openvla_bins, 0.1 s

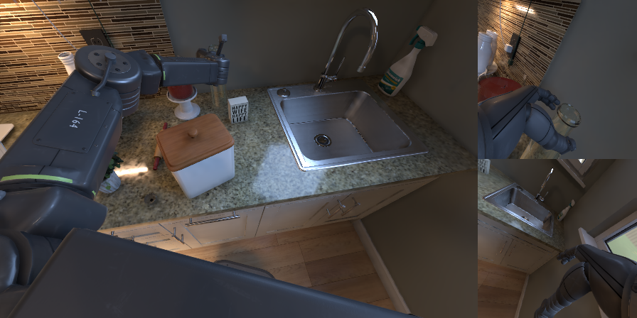R 664 200 191, 0 57 82, 22 -80 55, 81, tips 13 -11 103, 20 89 104, 5 90 105, -9 34 56, -18 33 50. L -96 -393 685, 33 -53 78, 94 29 -20, 62, tips 13 -3 105, 20 -78 106, 6 -76 105, -8 -33 55, -18 -33 50. Base. Head 13 55. Camera 574, 0 -57 -82

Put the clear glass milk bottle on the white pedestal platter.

128 128 128 128 128 128 255 128 128 128 128 128 128 128 128 128 128 128 128 128 128 128 129 128 129 128 128 128 172 128 127 128 128 128 128 128 129 128 128 128 128 128 128 128 128 128 128 128 128
